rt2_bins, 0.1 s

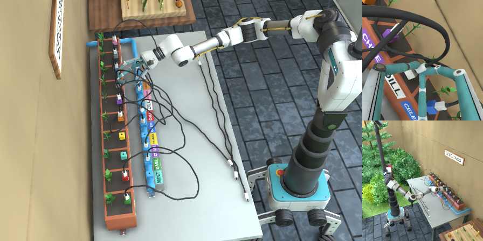R 899 -210 949, 86 35 -37, 49 -78 38, 9, tips 0 -12 198, -6 8 193, -10 5 198. Base. Camera 621 1095 2294, 0 -62 -78, -100 1 0

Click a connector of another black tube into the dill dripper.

0 128 128 125 129 126 128 174 128 133 125 123 125 123 133 125 122 128 128 128
